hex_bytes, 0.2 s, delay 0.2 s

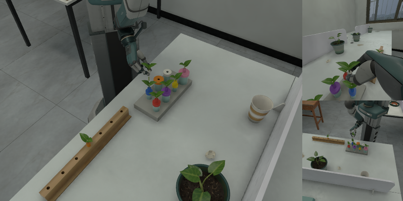R -14 740 793, 67 71 -24, -33 0 -94, 3, tips 15 33 124, 16 58 126, 6 45 67. Base. Camera 938, 0 76 65, 100 0 0

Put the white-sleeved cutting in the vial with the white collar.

8716288F395B8136D1FFF800800800800800800800800800800800800
